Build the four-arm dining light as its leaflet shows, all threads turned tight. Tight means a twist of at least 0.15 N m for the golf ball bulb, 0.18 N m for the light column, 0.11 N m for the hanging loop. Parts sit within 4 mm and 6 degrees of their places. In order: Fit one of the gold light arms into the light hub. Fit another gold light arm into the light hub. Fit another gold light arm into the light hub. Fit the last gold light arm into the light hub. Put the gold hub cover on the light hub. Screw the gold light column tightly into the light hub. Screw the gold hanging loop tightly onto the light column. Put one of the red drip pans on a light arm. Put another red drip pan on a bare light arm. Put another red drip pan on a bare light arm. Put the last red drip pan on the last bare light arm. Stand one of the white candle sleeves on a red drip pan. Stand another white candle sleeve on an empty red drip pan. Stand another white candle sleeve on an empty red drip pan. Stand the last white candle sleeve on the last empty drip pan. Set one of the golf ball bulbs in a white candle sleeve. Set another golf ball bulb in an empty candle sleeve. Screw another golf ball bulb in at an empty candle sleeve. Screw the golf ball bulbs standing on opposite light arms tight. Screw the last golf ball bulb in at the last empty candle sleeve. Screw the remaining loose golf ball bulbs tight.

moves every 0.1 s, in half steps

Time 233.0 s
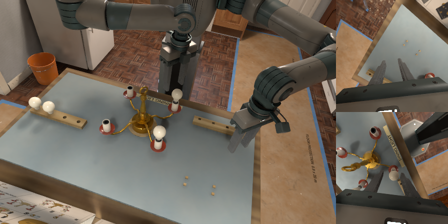C547 R517643419500600500578500562062e433582431 L571649354500600500410500455044e640582404

R376496533500462500500
R363502531500458500500
R356506526501456502500
R354508521501454502500
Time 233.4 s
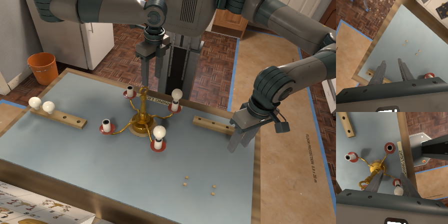C547 R494644423501600499560500580062e411583441 L571649354500600500410500455044e640582405

R352510513501454502500
R351512505501454502500
R353514496501454502500
R353516490500454500500e413506599
